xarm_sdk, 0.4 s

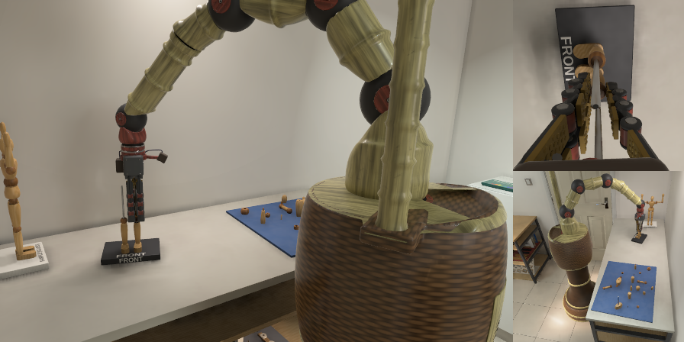R 711 70 946, 1 -1 -100, 75 -67 1, 17. Base. Camera -144 776 1341, 52 -82 -24, -84 -54 3
arm.set_servo_cartesian([710.9, 70.2, 946.1, 179.5, 0.0, 48.2])
arm.set_gripper_position(111)
base.move(0.0, 0.0, 0.0)

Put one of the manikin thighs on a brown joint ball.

arm.set_servo_cartesian([711.3, 70.2, 944.8, 179.4, -0.1, 48.2])
arm.set_gripper_position(211)
base.move(0.0, -0.2, 0.0)
